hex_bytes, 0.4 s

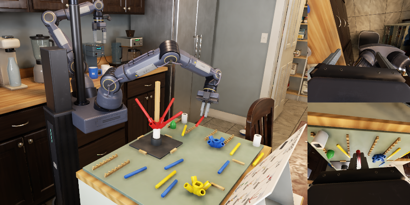R 273 486 1199, -24 85 -47, 89 0 -46, 11. L -364 173 1726, 0 100 0, 66 0 -75, 110. Base. Camera 580, 1 33 94, 100 -2 0

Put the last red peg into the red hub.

58979063C64D8D74FAFED8057FE802800800800000800800800
